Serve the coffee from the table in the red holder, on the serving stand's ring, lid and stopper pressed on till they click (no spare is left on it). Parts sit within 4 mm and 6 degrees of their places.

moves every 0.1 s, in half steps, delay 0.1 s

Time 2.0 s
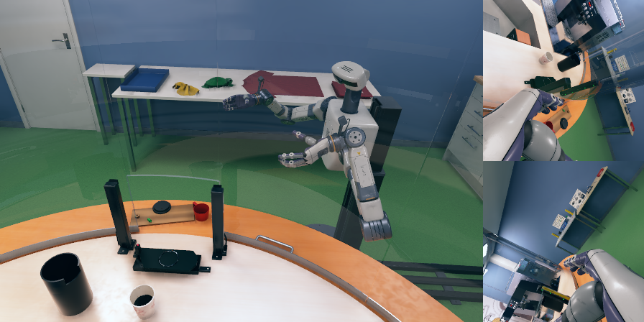C534 R498660617471485405404510527096t515488623i521606624m504606625r487607622l472604602e579717702 L547646494417509555546457577096t515512623i521394624m504394625r487393622l472396602e623700450

hold
L500498500
L500494500
R500502500e506494500 L500488500e500488500
Re513490501 L500482500e502482501
Re515486501 L500476500e502478501
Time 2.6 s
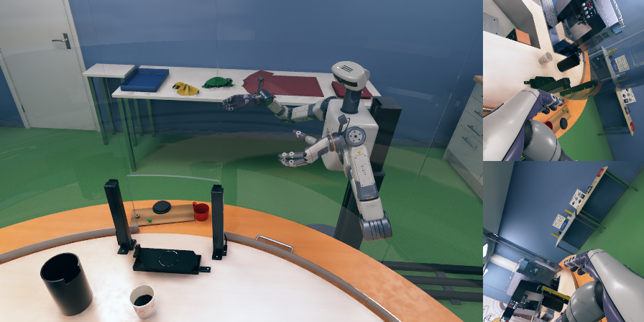C534 R498660617471485405404510527096t515488623i521606624m504606625r487607622l472604602e580717702 L547645494417509555546457577096t515512623i521394624m504394625r487393622l472396602e623699450

Re517486500 L500472500e500474500
Re519484501 L500466500e500468500
Re520480499 L500462500e502462501
Re521478502 L500460500e502460501
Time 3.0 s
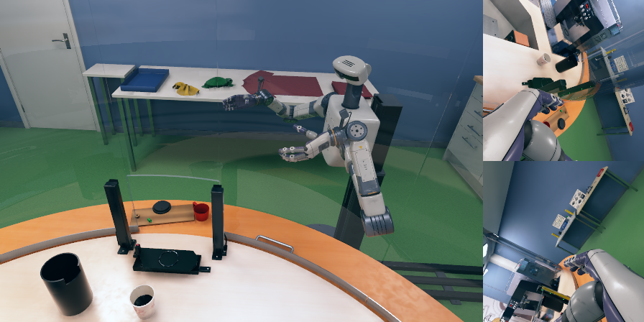C534 R498660617471485405404509527096t515488623i521606624m504606625r487607622l472604602e583714702 L547639494417509555546457577096t515512623i521394624m504394625r487393622l472396602e623693450

Re522476500 L500458500e500458500
Re523474500 L500456500e500456500
Re523474500 L500454500e500454500
Re522472500 L500454500e500454500
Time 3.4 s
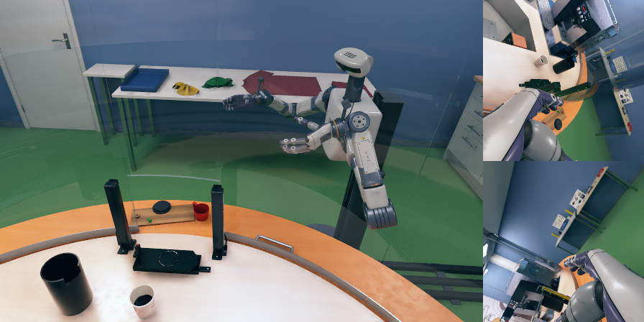C534 R498660617471485405404509527096t515488623i521606624m504606625r487607622l472604602e587709702 L547630494417509555546457577096t515512623i521394624m504394625r487393622l472396602e623684450

Re522472500 L500456500e500456500
Re520472499 L500456500e500456500
Re520472499 L500458500e500458500
Re518472498 L500462500e502464501
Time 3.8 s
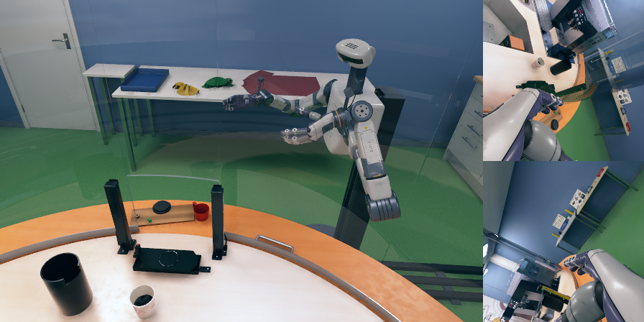C534 R498660617472486405404509527096t515488623i521606624m504606625r487607622l472604602e592704702 L547621494417509555546457577096t515512623i521394624m504394625r487393622l472396602e623675450

Re516474498 L500466500e502466501
R500498500e511478498 L500472500e500472500
Re509482499 L500476500e500476500
L500482500e500482500
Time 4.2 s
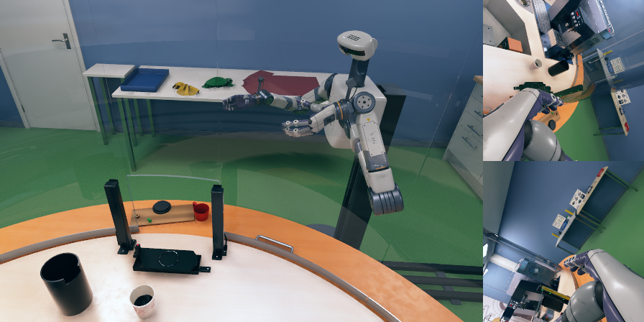C534 R498660617472485405404509527096t515488623i521606624m504606625r487607622l472604602e595698702 L547614494417509555546457577096t515512623i521394624m504394625r487393622l472396602e623668450

L500488500e500488500
L500494500
hold
hold
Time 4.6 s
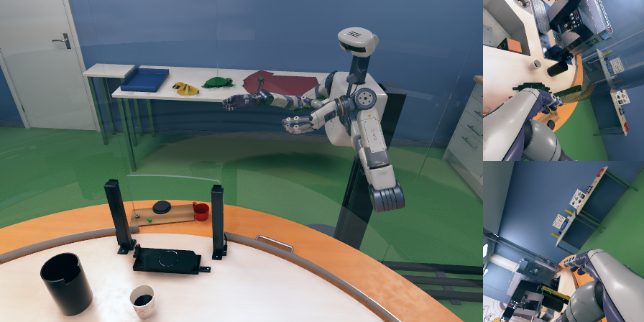C534 R498660617471485405404509527096t515488623i521606624m504606625r487607622l472604602e596696702 L547611494417509555546457577096t515512623i521394624m504394625r487393622l472396602e623665450

L532484495501500498500
L566470491504500495500
L588462489504500495500
L587464491502500494500
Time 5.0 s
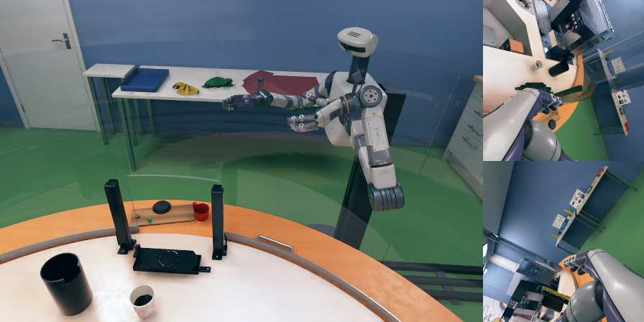C534 R497660617471486405404510527096t515488623i521606624m504606625r487607622l472604602e596696702 L553608493417509555545455577096t515512623i521394624m504394625r487393622l472396602e622664450

L587466491503500493500
L584470494503500493500
L572476496e508464495
L559480497501500496500e529470496
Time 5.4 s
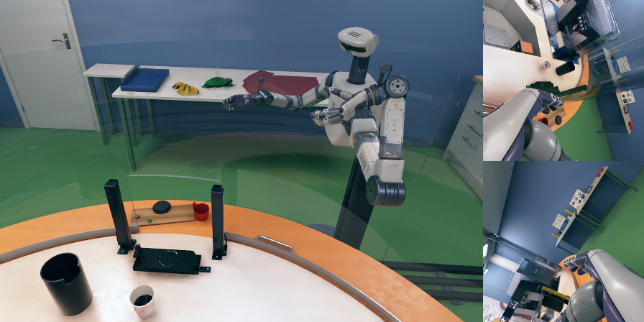C534 R498660617472485405404509527096t515488623i521606624m504606625r487607622l472604602e596696702 L571602491417511554543451576096t515512623i521394624m504394625r487393622l472396602e620658448

L551484496e548478499
L542486497503500497500e543484499
Le523492500
L506496500
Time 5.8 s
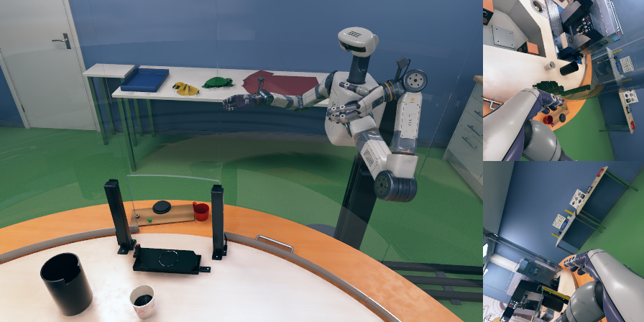C534 R498660617472486405404509527096t515488623i521606624m504606625r487607622l472604602e596696702 L581599491417513554542450576096t515512623i521394624m504394625r487393622l472396602e627653448

hold
hold
hold
R503500499498500499500
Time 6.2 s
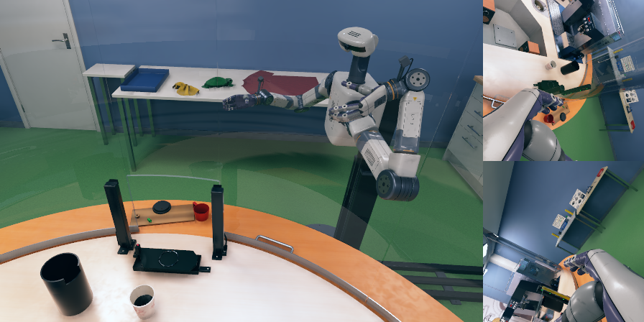C534 R497660617471486405404510527096t515488623i521606624m504606625r487607622l472604602e596696702 L582598491417512554542449575096t515512623i521394624m504394625r487393622l472396602e627652448

R503502499495498496500
R505506498490498494500
R507508498483496489500
R512510496476494484500e513510499
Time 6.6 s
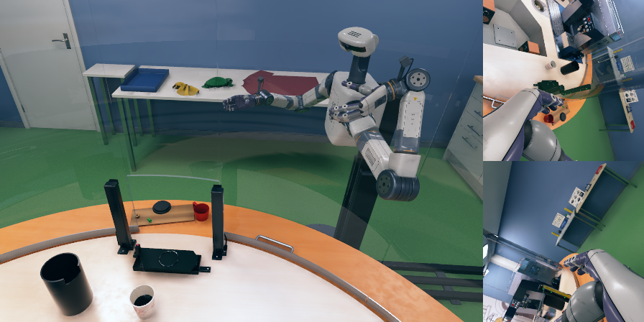C534 R498660617472483406404512526096t515488623i521606624m504606625r487607622l472604602e596697701 L582598491417512554542449575096t515512623i521394624m504394625r487393622l472396602e627652448

R516512498469494480500e517510500
R519518496463492475500e523514496
R520520499456492470500e526518493
R522522500451490466500e531518493
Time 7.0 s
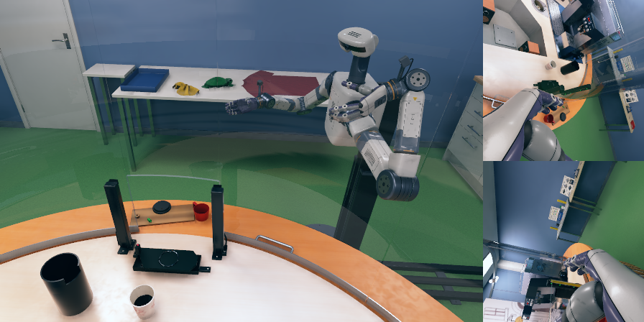C534 R501662617472467410406530518096t515488623i521606624m504606625r487607622l472604602e600700701 L582598491417512554542449575096t515512623i521394624m504394625r487393622l472396602e627652448

R523526500446490462500e535520492
R525528503439490459500e540520492
R528532506434488455500
R528534511431488452500
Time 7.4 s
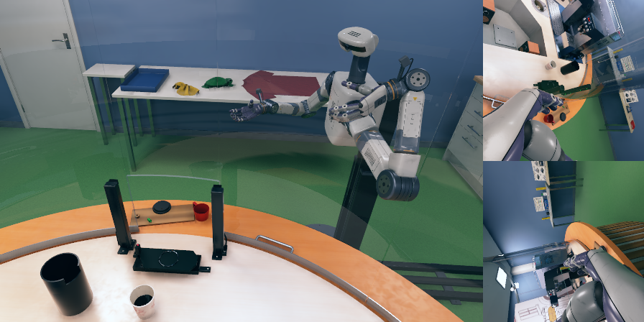C534 R505666617466443425417556495096t515488623i521606624m504606625r487607622l472604602e607704699 L582598491417512554542449575096t515512623i521394624m504394625r487393622l472396602e628652448

R529538513425488450500e552522488
R531544514420488446500e556518489
R532548517416488444500e559514491
R535550520413490443500e564514488
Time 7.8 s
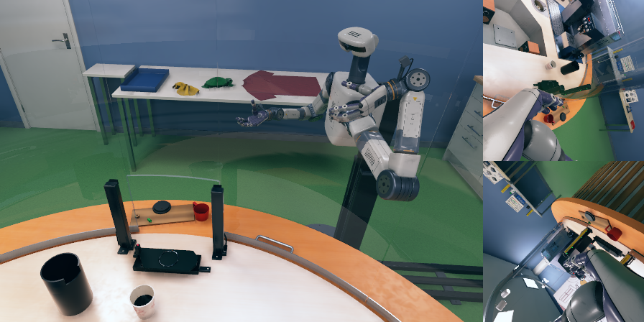C534 R511673621448427456442568455096t515488623i521606624m504606625r487607622l472604602e618708696 L582598491417512554542449575096t515512623i521394624m504394625r487393622l472396602e627652448

R537556521409490441500e567512487
R541560522405490440500e570508486
R543562523401492440500
R547564522399494440500e577500484
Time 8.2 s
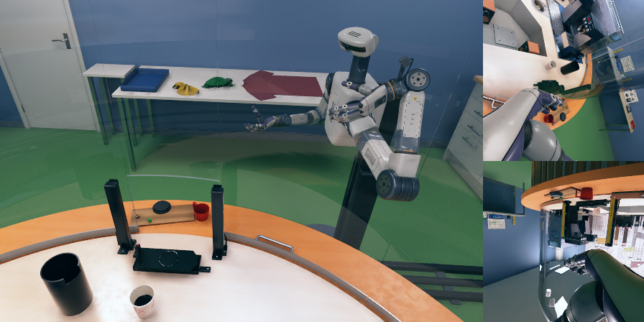C534 R517685627421439496471544415096t515488623i521606624m504606625r487607622l472604602e631710694 L582598491417512554542449575096t515512623i521394624m504394625r487393622l472396602e627652448

R550564521397496443500e577496484
R554562521399498446500e577492484
R557564520396500447500e577488483
R561562519395504449500e577484483
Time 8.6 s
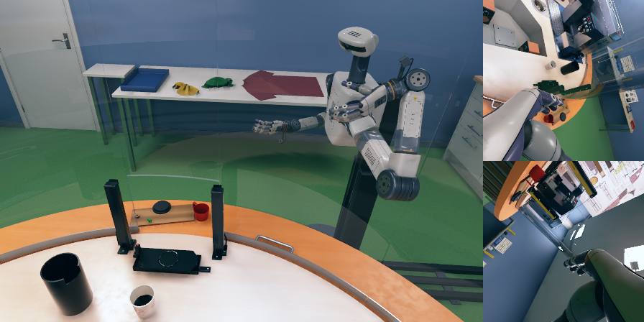C534 R526699632404483522481485403096t515488623i521606624m504606625r487607622l472604602e646710691 L582598491417512554542449575096t515512623i521394624m504394625r487393622l472396602e627652448

R561556519396508453500e576480482
R563552520397512456500e574476481
R563546520399514461500e572472480
R565542521404518465500e569468482
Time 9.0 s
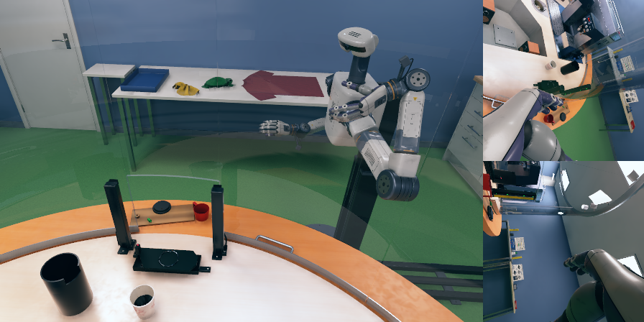C534 R539713636408532520463432437096t515488623i521606624m504606625r487607622l472604602e662706688 L582598491417512554542449575096t515512623i521394624m504394625r487393622l472396602e627652448

R565538521407522469500e567466481
R562534522410524472500e561464481
R562530524415526476500
R559526525420528480500
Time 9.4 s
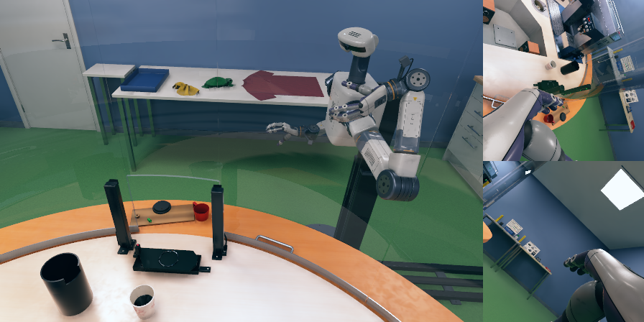C534 R552722640420559500441420495096t515488623i521606624m504606625r487607622l472604602e675698684 L582598491417512554542449575096t515512623i521394624m504394625r487393622l472396602e627652448

R556522526425530482500
R553520525433530485500e544462487
R552516526439530487500e538460489
R548514525443530491500e534464490
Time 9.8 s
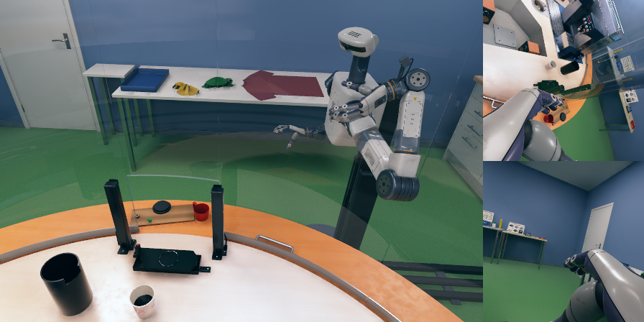C534 R564727644426565482436439546096t515488623i521606624m504606625r487607622l472604602e685690682 L582598491417512554542449575096t515512623i521394624m504394625r487393622l472396602e627652448

R545512524452530492500e530466488
R541512522457528494500e526470489
R537508521464526495500e523472492
R531508519469522497500e519476495
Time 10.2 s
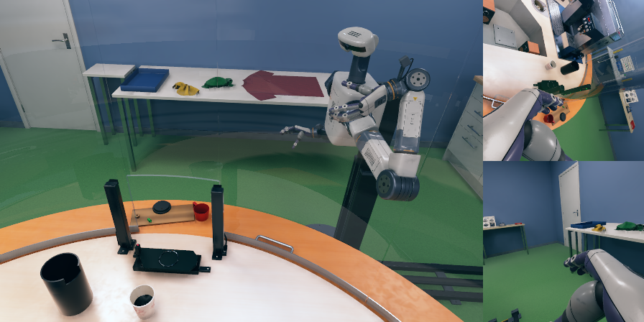C534 R574729649425561475446465576096t515488623i521606624m504606625r487607622l472604602e691683680 L582598491417512554542449575096t515512623i521394624m504394625r487393622l472396602e627652448

R526504516475518497500e515478495
R521504512480514497500e512482496
R514502508485510499500e508488497
R509502505492506499500e505492498
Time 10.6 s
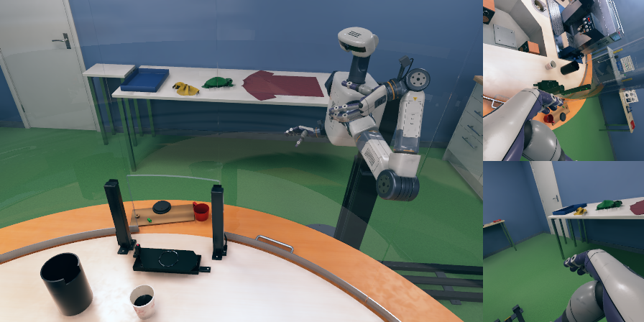C534 R579730652423557473456482588096t515488623i521606624m504606625r487607622l472604602e695678679 L582598491417512554542449575096t515512623i521394624m504394625r487393622l472396602e627652448

Re501498498
hold
hold
hold
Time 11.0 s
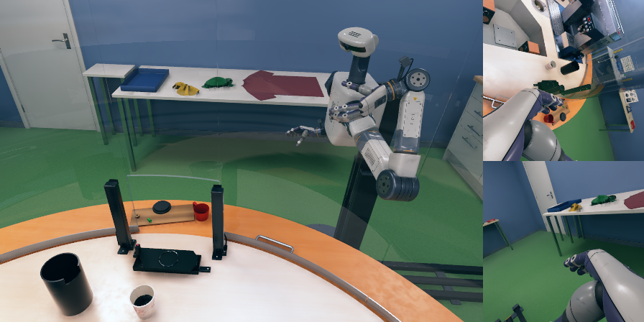C534 R580731653422557473459485590096t515488623i521606624m504606625r487607622l472604602e695677679 L582598491417512554542449575096t515512623i521394624m504394625r487393622l472396602e627652448

B500500501
B502500505
B505500511
B508500518
R498502499 B511500525
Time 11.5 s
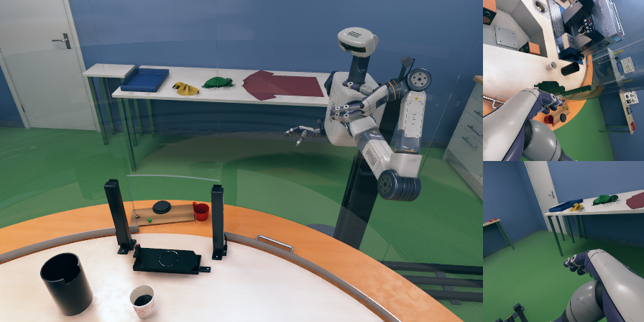C534 R579730652422557472457485589096t515488623i521606624m504606625r487607622l472604602e693677679 L583598490416512553541449576096t515512623i521394624m504394625r487393622l472396602e629652448

B514499532
B517499538
B520499544
B523497550
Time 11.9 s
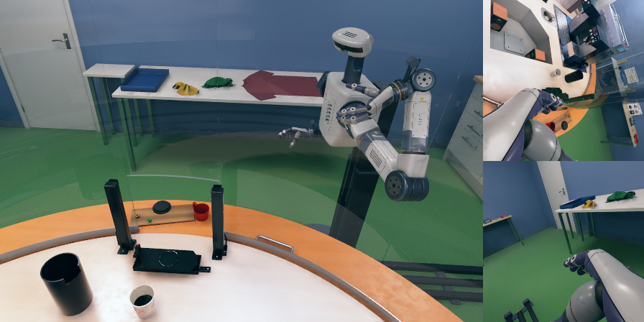C534 R567731646425557465449485585096t515488623i521606624m504606625r487607622l472604602e678678684 L586598485412512545533449579096t515512623i521394624m504394625r487393622l472396602e636652447

B526496555
B530495560
B533492565
B535490568
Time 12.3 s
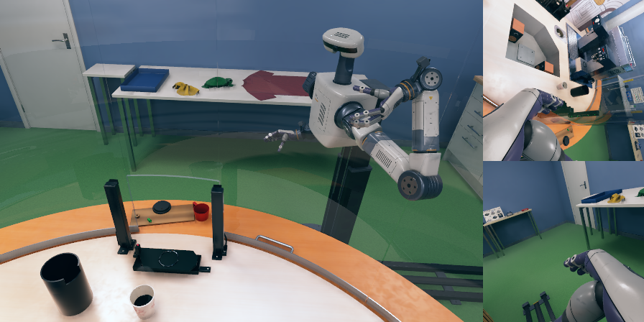C534 R547731635432557454436485575096t515488623i521606624m504606625r487607622l472604602e651678690 L593598479405512530520449584096t515512623i521394624m504394625r487393622l472396602e647652450

B537488572
B539485576
B540481579
B541478581
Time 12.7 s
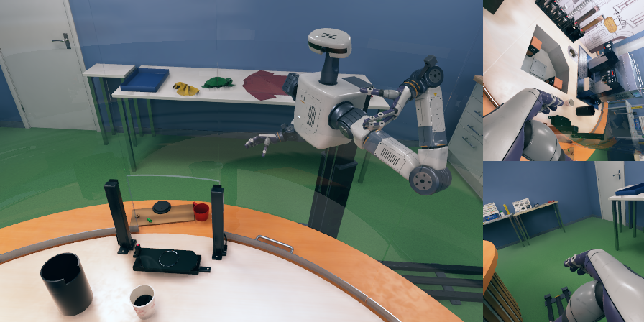C534 R522731618444557440421485560096t515488623i521606624m504606625r487607622l472604602e611678695 L600598476401512509501449586096t515512623i521394624m504394625r487393622l472396602e660652459

B541475582
B540471584
B539469585
B537466586
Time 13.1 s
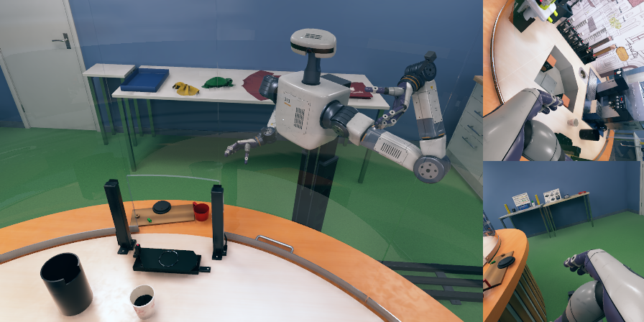C534 R496731597460557428409485538096t515488623i521606624m504606625r487607622l472604602e564678694 L607598479402512484480449584096t515512623i521394624m504394625r487393622l472396602e669652478

B534464583
B532462584
B528462582
B524462580
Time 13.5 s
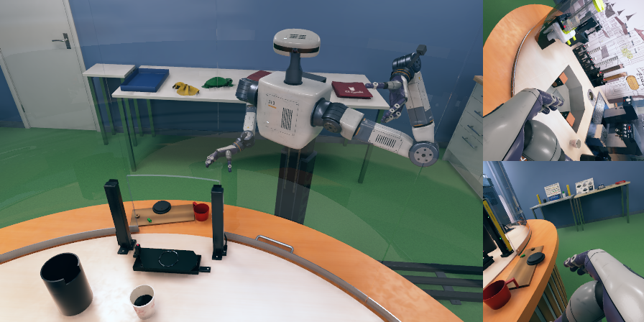C534 R476731576480557420402485514096t515488623i521606624m504606625r487607622l472604602e517678686 L613598489409512460459449576096t515512623i521394624m504394625r487393622l472396602e673652504

B521462577
B518464574
B515465571
B511467567
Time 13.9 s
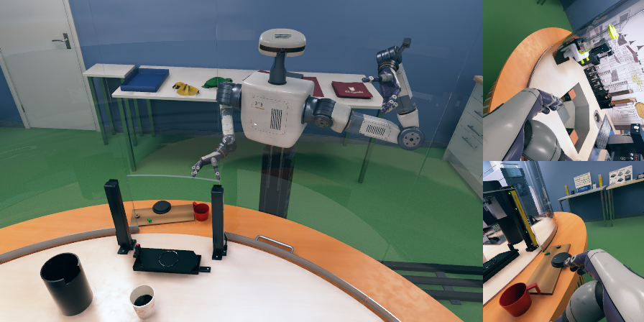C534 R463731556499557418402485491096t515488623i521606624m504606625r487607622l472604602e477678673 L616598504421512440443449564096t515512623i521394624m504394625r487393622l472396602e672652533

B508470562
B507473556
B505476552
B503479546
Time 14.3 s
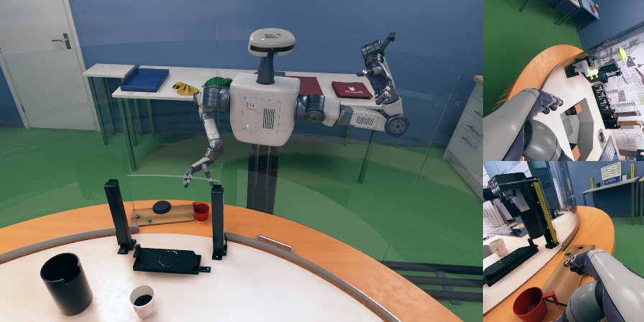C534 R457731542515557419405485472096t515488623i521606624m504606625r487607622l472604602e449678660 L618598520434512426432449552096t515512623i521394624m504394625r487393622l472396602e667652558

B502482540
B501484535
B500488528
B500491521
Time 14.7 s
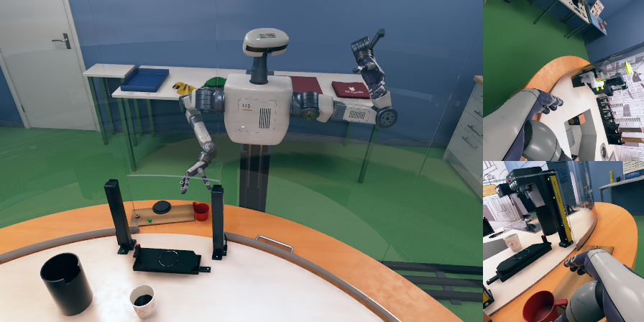C534 R456731534525557422409485460096t515488623i521606624m504606625r487607622l472604602e433678649 L618598532444512418426449543096t515512623i521394624m504394625r487393622l472396602e662652576

B500494514
B500497508
hold
hold
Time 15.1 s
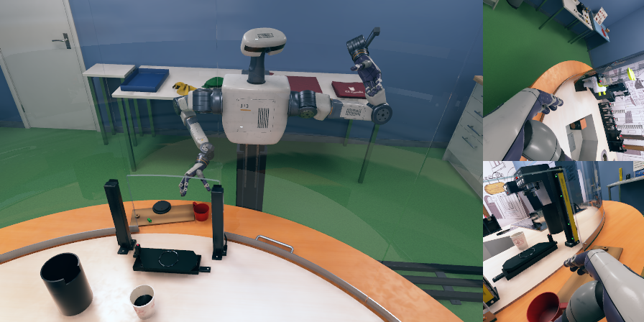C534 R456731531529557423411485456096t515488623i521606624m504606625r487607622l472604602e427678645 L618598537448512416424449540096t515512623i521394624m504394625r487393622l472396602e660652583

hold
hold
hold
E493503
